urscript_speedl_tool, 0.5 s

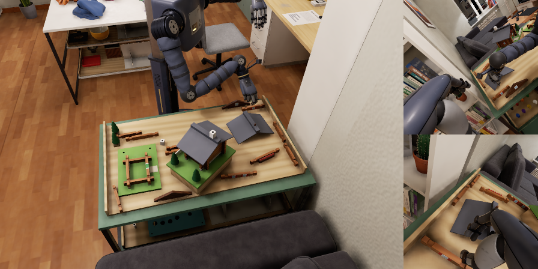R 271 1044 1200, 17 98 6, 31 1 -95, 23, tips 16 28 124, 24 66 125, 6 66 125, -10 40 66, -21 39 60. L 287 765 1514, 2 97 -26, -8 26 96, 96, tips 15 12 123, 21 -106 124, 4 -106 125, -13 -107 122, -28 -104 102. Base. Camera 1144, 0 74 67, 100 1 0

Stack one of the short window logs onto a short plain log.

speedl(in_tool([0.031, -0.024, 0.069, -0.03, 0.04, 0.13]), a=5) # right
rq_move(194) # right
set_thumb([0.000, 0.000, 0.000]) # right
set_index([0.000, 0.000, 0.000]) # right
set_middle([0.000, 0.000, 0.000]) # right
set_ring([0.000, 0.000, 0.000]) # right
set_little([0.000, 0.000, 0.000]) # right
speedl(in_tool([0.000, 0.000, 0.000, 0.00, 0.00, 0.00]), a=5) # left
rq_move(0) # left
set_thumb([0.000, 0.000, 0.000]) # left
set_index([0.000, 0.000, 0.000]) # left
set_middle([0.000, 0.000, 0.000]) # left
set_ring([0.000, 0.000, 0.000]) # left
set_little([0.000, 0.000, 0.000]) # left
set_base([0.000, 0.000, 0.000])
